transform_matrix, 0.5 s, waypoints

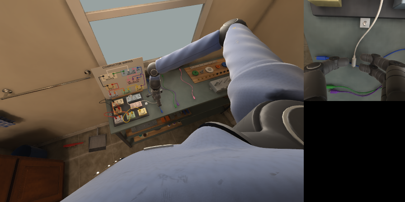R 594 -241 885, -1 -9 -100, 100 -2 0, 26, tips 0 -25 159, 15 24 160, -15 23 160. Base. Head -19 58. Camera 122 -30 1734, 49 -17 -85, -33 -94 0
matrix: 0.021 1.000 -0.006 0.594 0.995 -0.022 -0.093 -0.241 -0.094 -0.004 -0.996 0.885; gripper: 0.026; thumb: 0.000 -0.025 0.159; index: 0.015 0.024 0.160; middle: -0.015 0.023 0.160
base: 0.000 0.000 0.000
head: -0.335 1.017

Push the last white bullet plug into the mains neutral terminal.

matrix: 0.056 0.998 -0.010 0.595 0.994 -0.056 -0.092 -0.238 -0.093 -0.005 -0.996 0.866; gripper: 0.009; thumb: 0.000 -0.018 0.159; index: 0.015 0.014 0.161; middle: -0.015 0.014 0.160
head: -0.334 1.012
